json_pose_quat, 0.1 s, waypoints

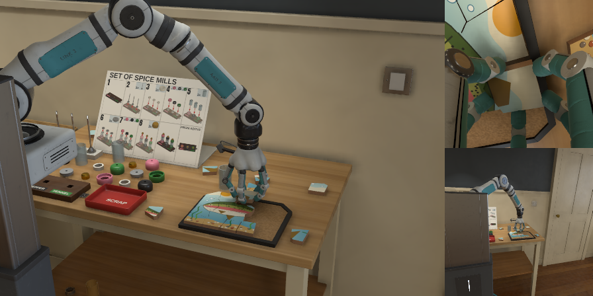R 409 -497 43, 0 0 -100, 32 -95 0, 51, tips 0 -36 147, 33 -10 146, 20 26 147, -19 26 146, -35 -11 147. Base. Camera -901 -920 781, 86 33 -40, 35 -94 -1
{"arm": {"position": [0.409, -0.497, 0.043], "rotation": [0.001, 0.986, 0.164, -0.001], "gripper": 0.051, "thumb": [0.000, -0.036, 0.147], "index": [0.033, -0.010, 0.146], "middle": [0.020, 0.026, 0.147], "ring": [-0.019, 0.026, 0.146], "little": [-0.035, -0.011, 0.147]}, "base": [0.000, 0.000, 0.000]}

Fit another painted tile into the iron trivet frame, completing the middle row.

{"arm": {"position": [0.409, -0.497, 0.044], "gripper": 0.037, "thumb": [0.000, -0.026, 0.143], "index": [0.021, -0.012, 0.142], "middle": [0.010, 0.019, 0.143], "ring": [-0.013, 0.017, 0.142], "little": [-0.021, -0.008, 0.142]}}
